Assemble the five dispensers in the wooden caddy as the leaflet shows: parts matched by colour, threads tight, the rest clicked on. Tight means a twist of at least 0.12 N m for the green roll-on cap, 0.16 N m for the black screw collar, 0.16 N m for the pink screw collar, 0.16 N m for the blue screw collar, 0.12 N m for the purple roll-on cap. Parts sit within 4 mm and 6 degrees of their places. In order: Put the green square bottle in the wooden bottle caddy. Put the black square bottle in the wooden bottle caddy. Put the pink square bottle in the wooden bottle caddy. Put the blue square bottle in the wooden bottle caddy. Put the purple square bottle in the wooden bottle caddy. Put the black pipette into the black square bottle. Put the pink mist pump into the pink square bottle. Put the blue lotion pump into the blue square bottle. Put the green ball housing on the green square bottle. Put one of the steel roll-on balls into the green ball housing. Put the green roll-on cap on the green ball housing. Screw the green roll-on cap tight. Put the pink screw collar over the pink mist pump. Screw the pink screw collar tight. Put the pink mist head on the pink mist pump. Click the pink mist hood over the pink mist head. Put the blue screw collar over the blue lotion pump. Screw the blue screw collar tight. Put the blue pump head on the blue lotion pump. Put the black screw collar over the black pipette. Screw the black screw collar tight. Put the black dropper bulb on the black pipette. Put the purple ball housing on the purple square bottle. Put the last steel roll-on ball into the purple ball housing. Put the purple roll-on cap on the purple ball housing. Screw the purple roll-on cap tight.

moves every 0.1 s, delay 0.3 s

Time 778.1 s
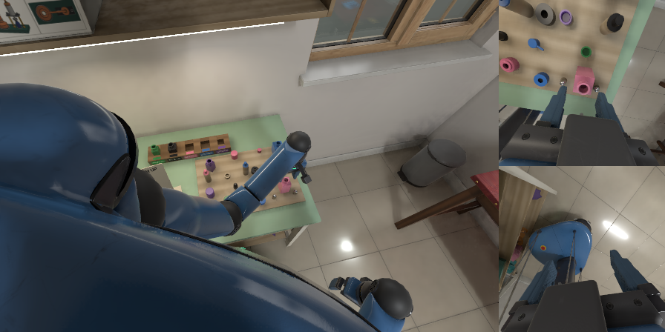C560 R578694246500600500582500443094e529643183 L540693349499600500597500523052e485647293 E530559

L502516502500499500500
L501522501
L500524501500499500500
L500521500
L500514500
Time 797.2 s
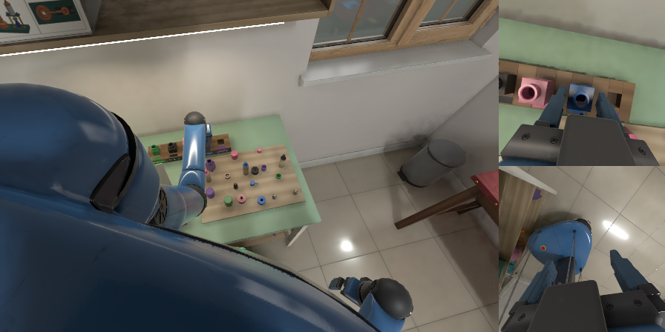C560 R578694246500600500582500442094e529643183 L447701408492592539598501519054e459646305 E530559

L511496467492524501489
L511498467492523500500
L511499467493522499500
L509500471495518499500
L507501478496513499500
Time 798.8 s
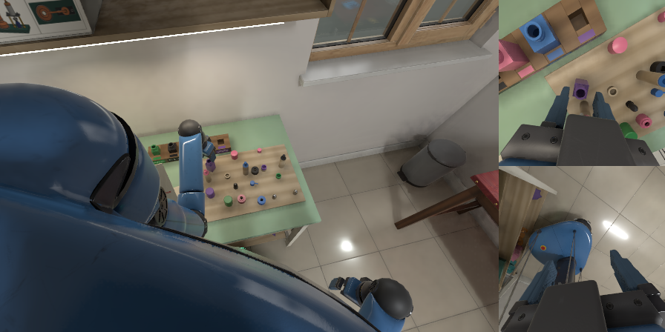C560 R578694246500600500582500442094e529643183 L457697377509598518589500454043e460651288 E530559

L500524499
L500521500
L500514500
L500508500
L500504500
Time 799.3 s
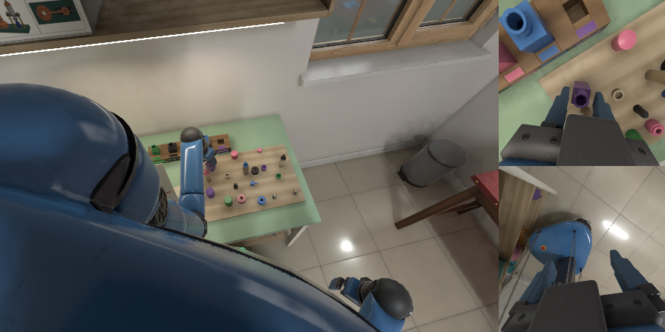C560 R578694246500600500582500442094e529643183 L457708377510598518588500452043e460652287 E530559

hold
L500500500
L500500500500500500483
hold
hold
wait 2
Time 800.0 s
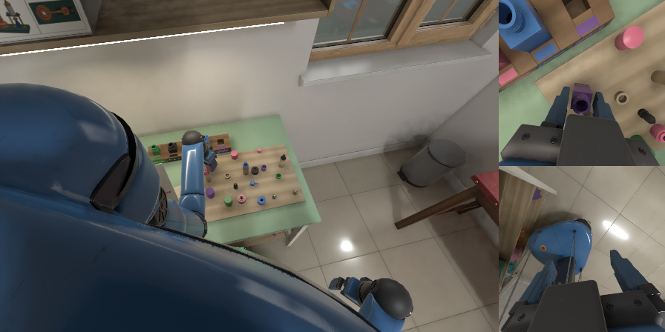C560 R578694246500600500582500443094e529643183 L457711377510598518588500452043e460652287 E530559

hold
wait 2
L500491501500498500490
L501481504500495500500
L504477515500489501500
L507478527499483501500
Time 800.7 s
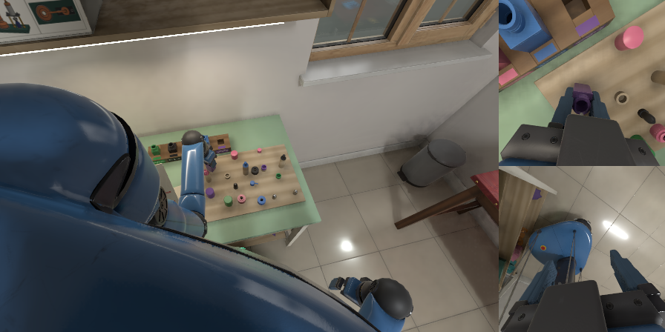C560 R578694246500600500582500443094e529643183 L457711377510598518588500452031e460652287 E530559

L510485539499477500500
L511492548500472500500
L512497548500472501500
L511498544501475501500
L509500536502482500500
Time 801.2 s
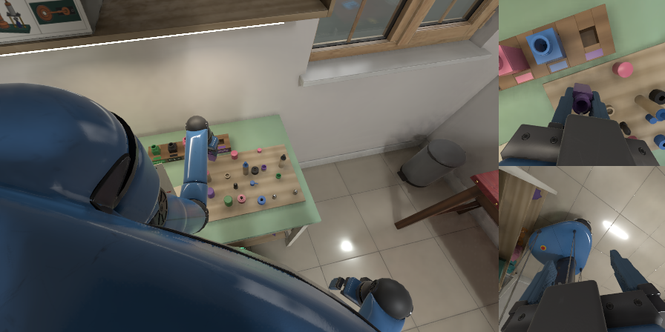C560 R578694246500600500582500443094e529643183 L460701389505598519597500476031e461649298 E530559

L507501526501488500500
L504502515501493500500
L502503507501497500500
hold
hold
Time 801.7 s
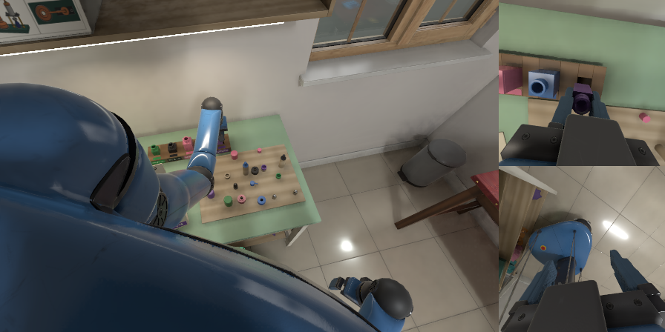C560 R578694246500600500582500442094e529643183 L466701410496598520599501517031e464639319 E530559

hold
L500501500
L500503500500501499500
L500505500
L500505500
L500505500
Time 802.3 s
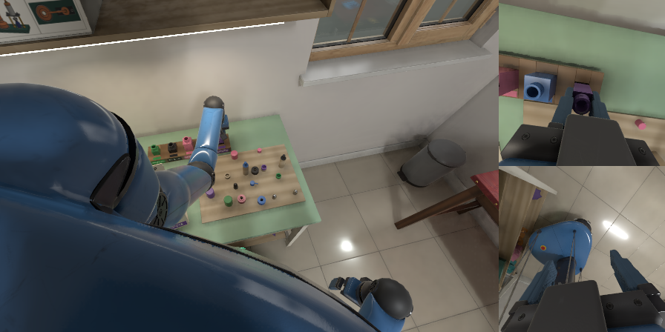C560 R578694246500600500582500443094e529643183 L466702412495598520598501520031e464638321 E530559

L500505500
L500505500
L500505500
L500505500
L500505500
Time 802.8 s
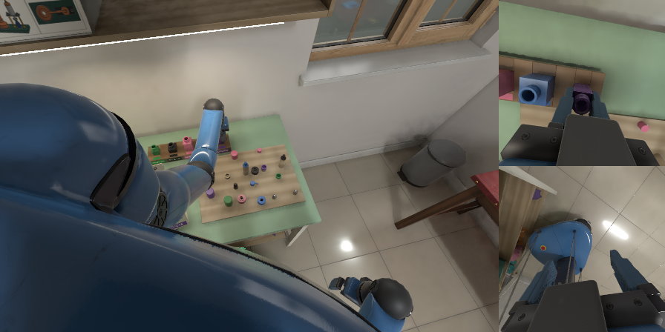C560 R578694246500600500582500442094e529643183 L466705412496598520598500519031e464638321 E530559

L500505499
L500505499
L500505500
L500504500
hold
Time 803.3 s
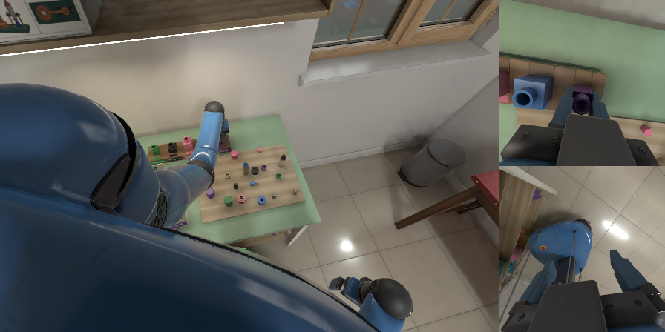C560 R578694246500600500582500442094e529643183 L466708412496598521598500519031e464637322 E530559

L500501499
hold
hold
L500501500500500500515
L500501500500500500510
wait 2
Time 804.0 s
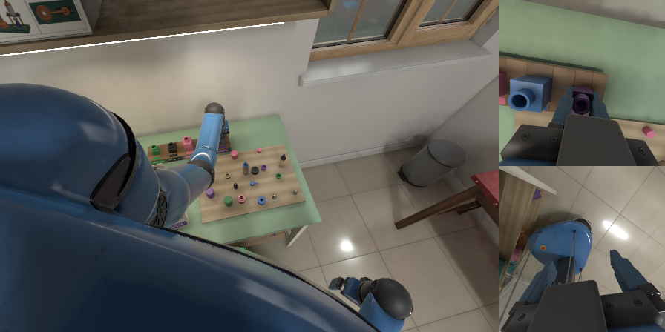C560 R578694246500600500582500443094e529643183 L466710412496598521598500519031e464637322 E530559

hold
hold
hold
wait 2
L500490500
L500479500
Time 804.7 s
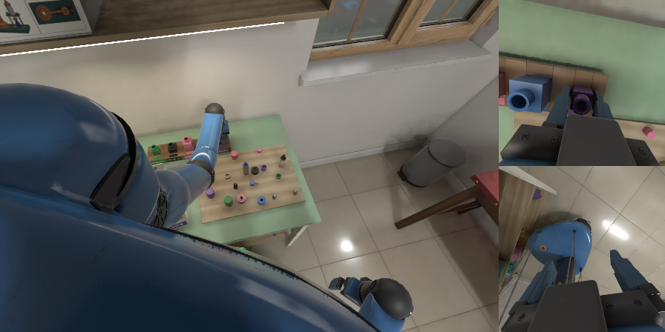C560 R578694246500600500582500443094e529643183 L466710412496598521598500519041e464637322 E530559

L505471497499500500500
L513468494498500500500
L527474489497500500500
L539483484497500500484
L547491480496500499500
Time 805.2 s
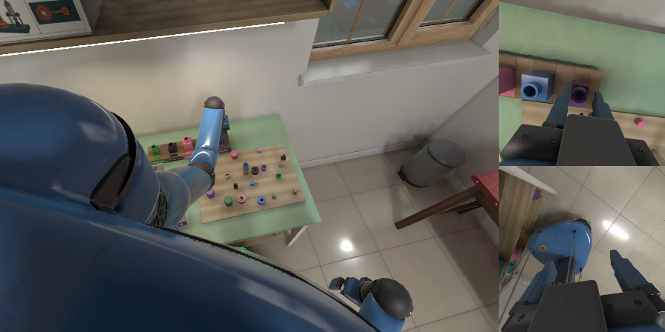C560 R578694246500600500582500442094e529643183 L468700411497598520598500519041e465638320 E530559

L550495479495500499500
L550497479495500499500
L550497479495499499500
L550497479495499499500
L550497479496500499500
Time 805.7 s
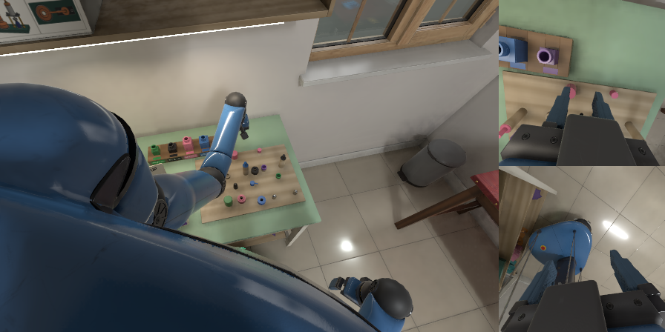C560 R578694246500600500582500443094e529643183 L491693402497599513598500519035e472640317 E530559

L550497478496500499500
L550497478496500499500
L549497480496500499500
L546497482496500499500
L537499484497500499500
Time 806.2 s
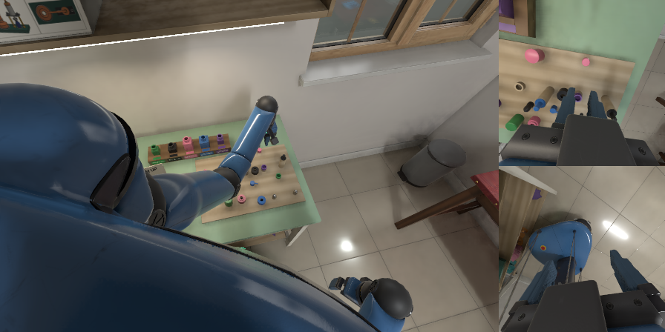C560 R578694246500600500582500443094e529643183 L519691390498600505598501520025e483638316 E530559

L527501488498500499500
L516503493
L508503497
hold
hold
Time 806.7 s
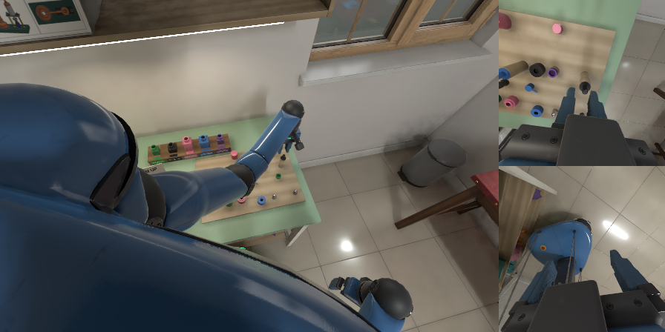C560 R578694246500600500582500443094e529643183 L540691381499600500598501520025e493634316 E530559

hold
L500506499
L500513498
L500517499
L500518500
L500514500
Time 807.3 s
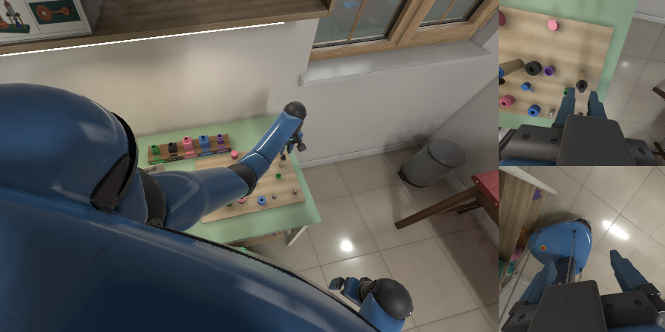C560 R578694246500600500582500442094e529643183 L541693380500600500598500520025e494634316 E530559

L500509500
L500505500
L500503499
hold
hold
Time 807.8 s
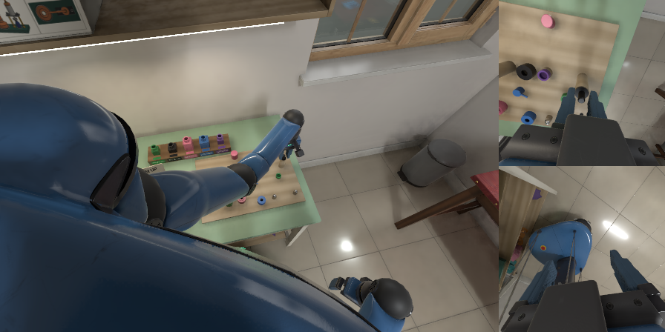C560 R578694246500600500582500442094e529643183 L541701380500600500598500520025e495633316 E530559

L500500500500500499484
hold
hold
hold
hold
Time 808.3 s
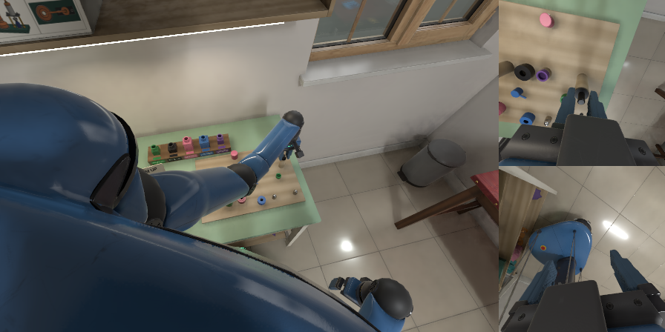C560 R578694246500600500582500443094e529643183 L541702380500600500598500520025e495634316 E530559

hold
L500500500500500500496
L500500500500500500496
L500500500500500500504
hold
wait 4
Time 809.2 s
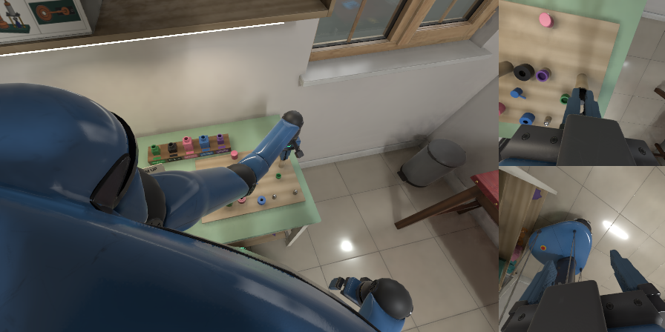C560 R578694246500600500582500443094e529643183 L541702380501600500598500520011e495634316 E530559

L500490500
L500479500
L500469500
L498463500
L491466501
L482475503500499501500
L467485505
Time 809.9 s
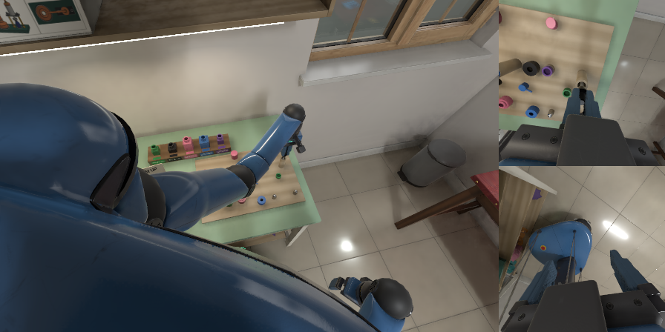C560 R578694246500600500582500442094e529643183 L541689380501600500598499520011e494634315 E530559

L455492507500498500500
L449496507
L448497507499498500500
L448498508
L449498508500498501500
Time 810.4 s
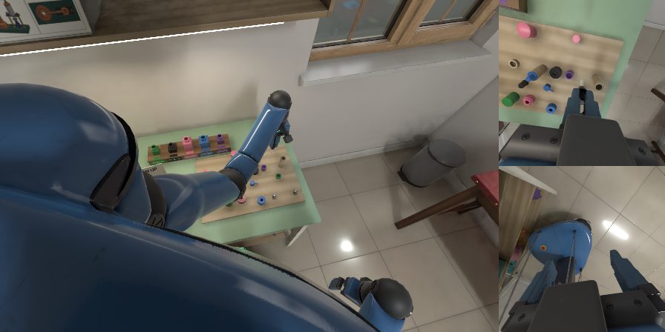C560 R578694246500600500582500443094e529643183 L524681383501600500598499522011e487638314 E530559

L448498507500498501500
L449498507500498501500
L448498508500498501500
L448498508500498500500
L449497507500497500500
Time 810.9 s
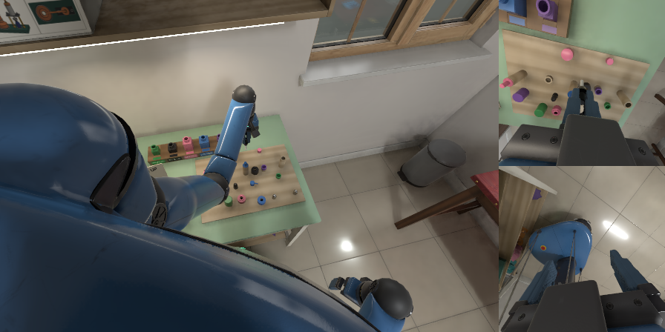C560 R578694246500600500582500442094e529643183 L493680387501600500597500526011e473642313 E530559

L449497507
L449497508501498501500
L448498508501497501500
L448498507
L449498507500498500500
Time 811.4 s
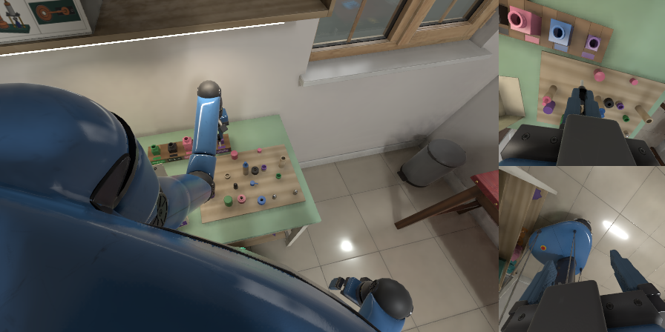C560 R578694246500600500582500442094e529643183 L464679392500600500595499530011e462642315 E530559

L449497508500498500500
L449497508500498500500
L449497507500498501500
L449499507500498501500
L451503507
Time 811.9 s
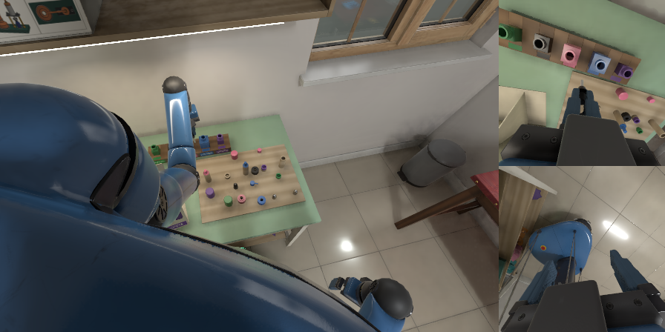C560 R578694246500600500582500443094e529643183 L438678396501600500594499533011e453639319 E530559

L456507506500498500500
L470514504
L483517503
L493514501501500501500
L498508500
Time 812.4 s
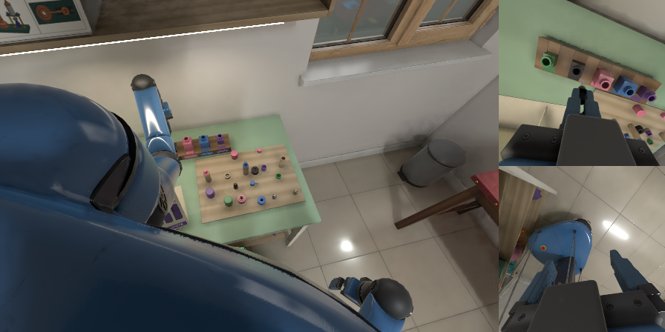C560 R578694246500600500582500442094e530643183 L411681399501600499593499537011e440631326 E530559

hold
L501500500
hold
hold
L501505499
L501510498
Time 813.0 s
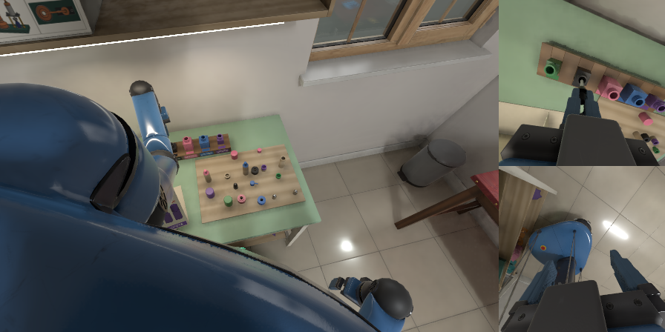C560 R578694246500600500582500443094e529643183 L409685400500600500593500537011e439631326 E530559

L501516499
L500521500
L500523500
L500520500
L500516500
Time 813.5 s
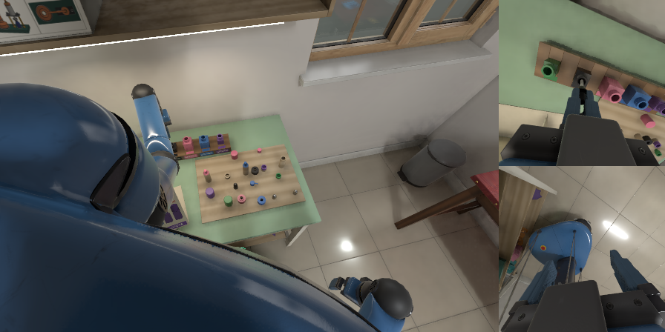C560 R578694246500600500582500443094e529643183 L409690399500600500593500537011e439631325 E530559

L500512500
L500507500
L500504500500500500515
L500502500500500500511
hold
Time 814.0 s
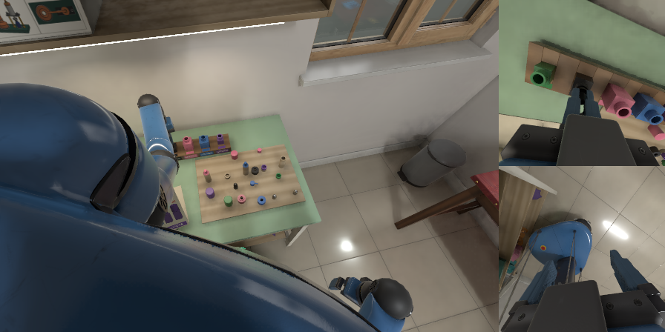C560 R578694246500600500582500442094e529643183 L409700399500600500593500537011e439631326 E530559

hold
hold
hold
L500490499
L502481498
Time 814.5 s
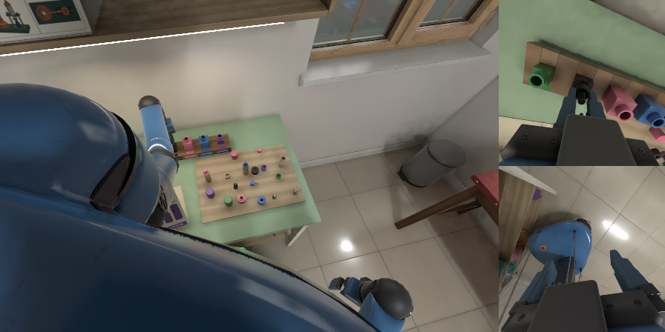C560 R578694246500600500582500443094e529643183 L409702399500600500593500537022e439630326 E530559

L511480491501501500505
L522483483502502501500
L531488474504503501500
L538493468505504501500
L541497466505505501504
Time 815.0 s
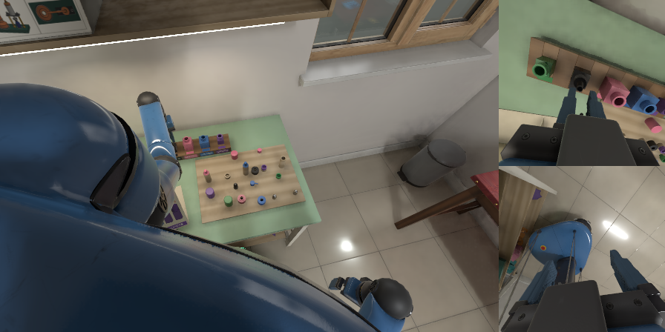C560 R578694246500600500582500442094e530643183 L413694397500600501593500536022e441633323 E530559

L541498467505505501497
L540498467505505501500
L540498467505505502500
L539498467504505502500
L536499470504504501500
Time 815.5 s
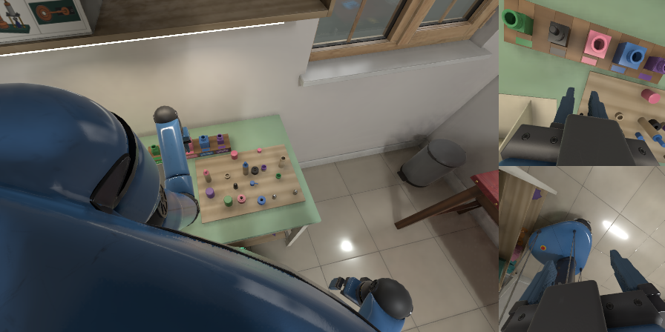C560 R578694246500600500582500443094e529643183 L433691380497599512596499528027e453648300 E530559

L529501475503503500500
L522502481502502500500
L513503490
L506504496
L503503498
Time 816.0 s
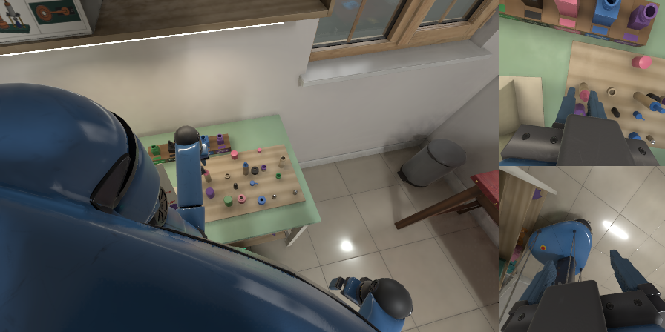C560 R578694246500600500582500443094e529643183 L452690364496598520598500521024e461653277 E530559

L501501499500500500500
hold
hold
L500506501
L500512501
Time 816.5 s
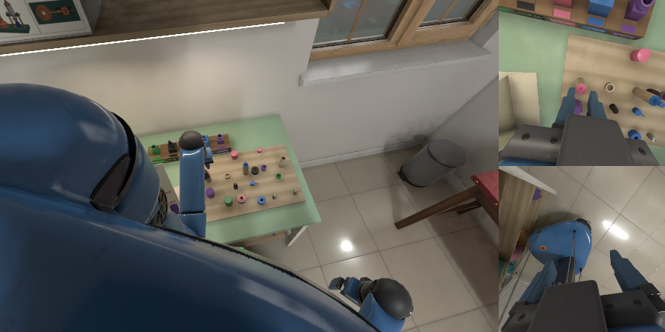C560 R578694246500600500582500442094e529643183 L455691361496598520598500520024e461653272 E530559

L500516500
L500517500
L500515500
L500510500
L500505500
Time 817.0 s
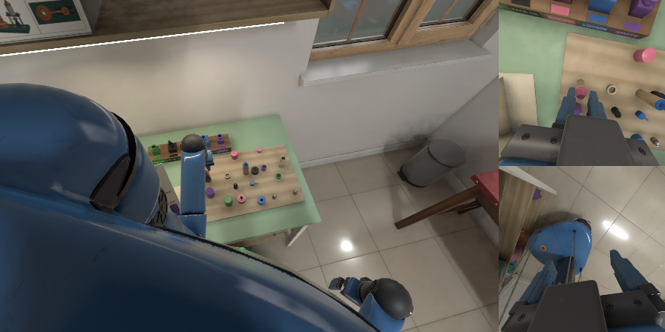C560 R578694246500600500582500442094e529643183 L455697362496598520598500520024e462653272 E530559

L500503499
hold
hold
L500500500500500500484
hold
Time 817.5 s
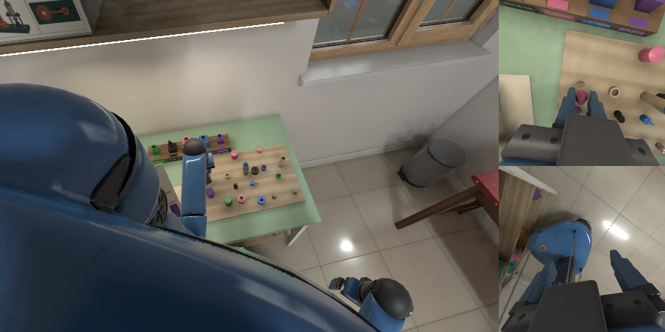C560 R578694246500600500582500442094e529643183 L455701362496598520598500520024e462653271 E530559

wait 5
L500499500500500500496
hold
L500500500500500500504
hold
hold
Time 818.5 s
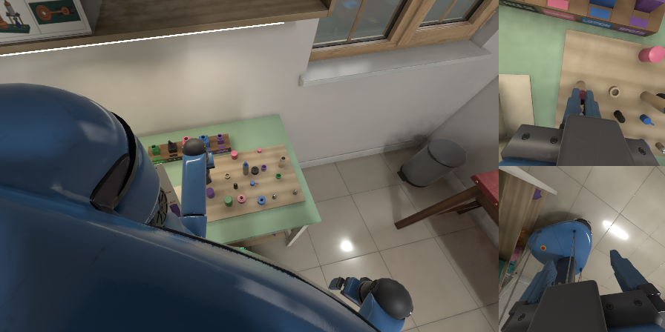C560 R578694246500600500582500442094e529643183 L455701362496598520598500520011e462653271 E530559

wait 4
L500490500
L500479500
L500466500
L499456501
L497452504501501500500
L494455508502501500500
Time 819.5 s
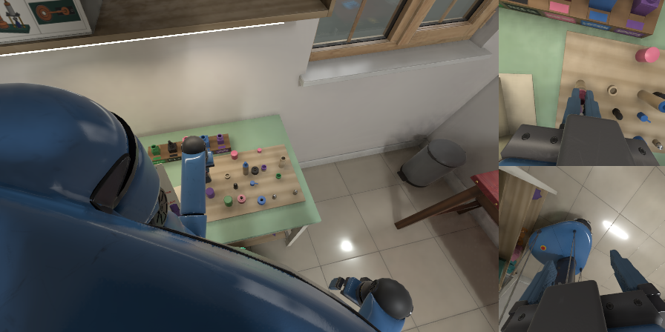C560 R578694246500600500582500442094e529643183 L455697362496598520598500520011e462653271 E530559

L488464519
L481474530
L476487538
L473496543
L473502544
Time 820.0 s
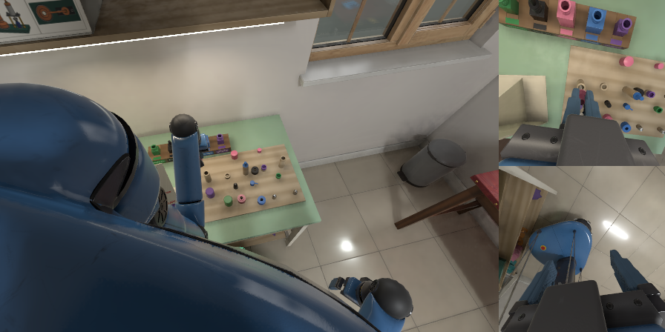C560 R578694246500600500582500443094e529643183 L452673366496597523598499520011e460652283 E530559

L473505543499500500500
L474507541
L476507538
L481507531
L486507522
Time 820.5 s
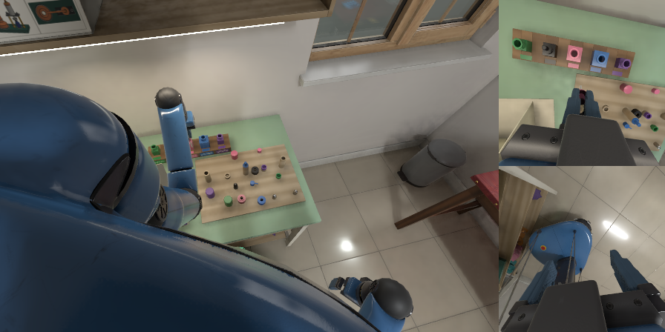C560 R578694246500600500582500442094e529643183 L438671389496598520598499520011e454646305 E530559

L492507512
L497505505
L499502502
hold
hold
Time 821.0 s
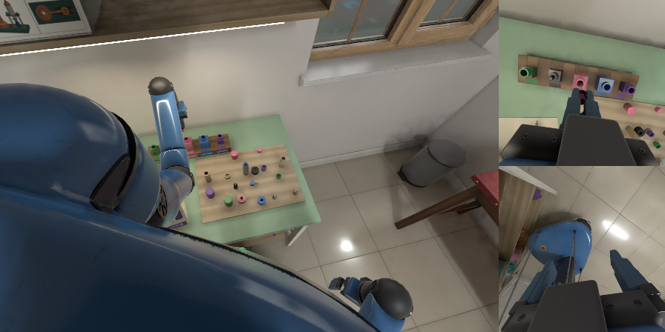C560 R578694246500600500582500442094e529643183 L428675404496598520598499520011e450639317 E530559

L500504500
L500509500
L500515499
L500519499
L500521500
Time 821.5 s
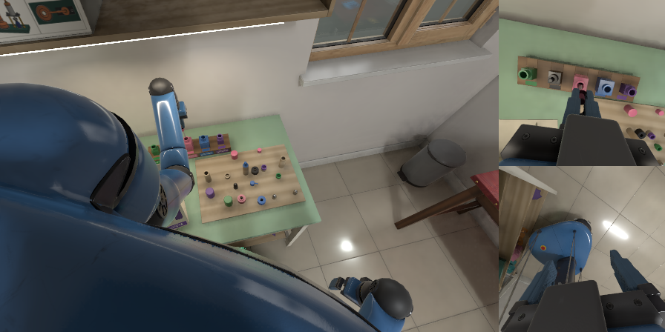C560 R578694246500600500582500443094e529643183 L428677404496598521598500520011e449639318 E530559

L500522500
L500520499
L500517499
L500513500
L500510500
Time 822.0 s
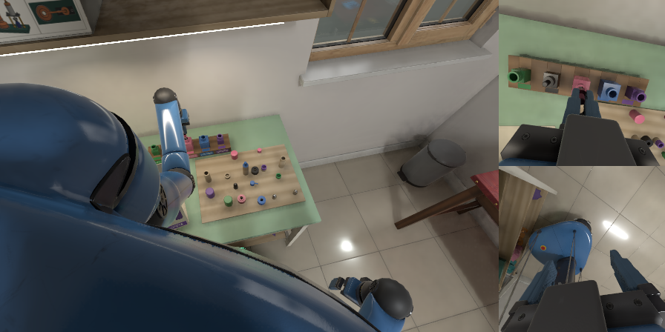C560 R578694246500600500582500443094e529643183 L428687405496598521598500520011e450640316 E530559

L501506500
L500503500500500501515
L500501500500500501511
hold
hold
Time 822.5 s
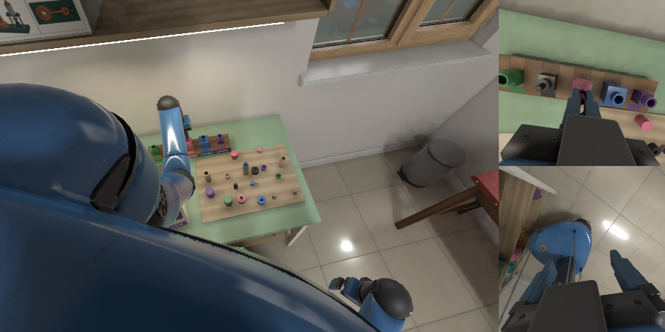C560 R578694246500600500582500443094e529643183 L428694404496598521598500520011e450641315 E530559

hold
hold
hold
hold
L501491499
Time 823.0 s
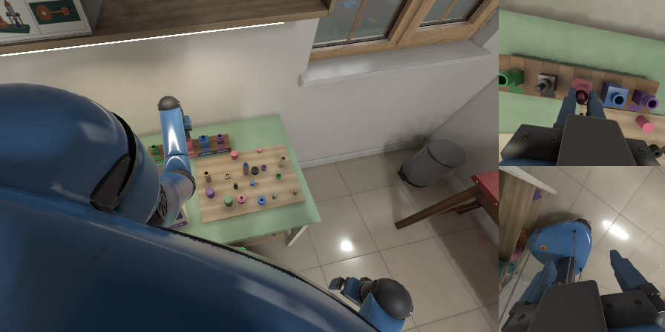C560 R578694246500600500582500443094e529643183 L428695404495598521598500520022e450641315 E530559

L503483498500500500505
L512483494
L523487489
L535493484
L542498481499500500497
L545501479
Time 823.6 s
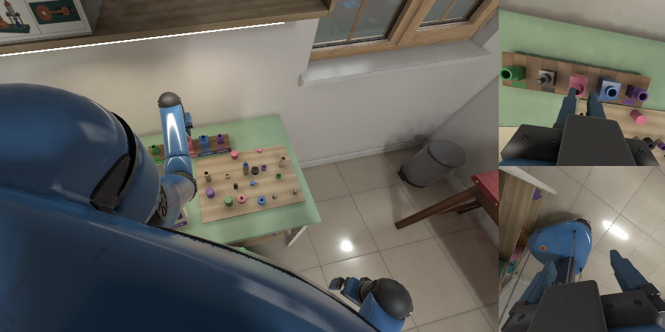C560 R578694246500600500582500442094e530643183 L432688402495598521598500520026e451642314 E530559

L545501479
L545502479500499499500
L545502479
L544502479
L544502479
